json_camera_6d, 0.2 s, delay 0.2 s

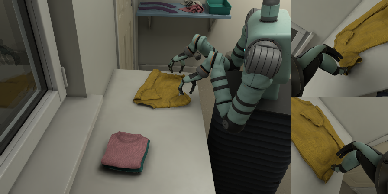R 173 -146 1405, -6 81 58, -99 -10 3, 32, tips 12 17 104, 18 61 106, 4 61 105. L 201 -25 1220, -6 82 57, 99 -2 13, 29, tips 12 -19 104, 18 -60 106, 3 -60 105. Base. Camera 1542, 1 -82 -58
{"right": {"position": [0.173, -0.146, 1.405], "rotation": [-0.087, 0.573, -0.815, -0.994, -0.102, 0.035], "gripper": 0.032, "thumb": [0.012, 0.017, 0.104], "index": [0.018, 0.061, 0.106], "middle": [0.004, 0.061, 0.105]}, "left": {"position": [0.201, -0.025, 1.220], "rotation": [-0.122, -0.573, 0.810, 0.991, -0.022, 0.134], "gripper": 0.029, "thumb": [0.012, -0.019, 0.104], "index": [0.018, -0.060, 0.106], "middle": [0.003, -0.060, 0.105]}, "base": [0.000, 0.000, 0.000]}

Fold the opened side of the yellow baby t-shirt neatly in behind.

{"right": {"position": [0.195, -0.141, 1.405], "rotation": [-0.209, 0.565, -0.798, -0.975, -0.182, 0.127], "gripper": 0.032, "thumb": [0.013, 0.017, 0.105], "index": [0.018, 0.061, 0.105], "middle": [0.004, 0.061, 0.105]}, "left": {"position": [0.204, -0.020, 1.226], "rotation": [0.021, -0.573, 0.819, 0.997, 0.073, 0.026], "gripper": 0.031, "thumb": [0.013, -0.018, 0.104], "index": [0.018, -0.061, 0.106], "middle": [0.003, -0.061, 0.105]}, "base": [0.000, 0.000, 0.000]}
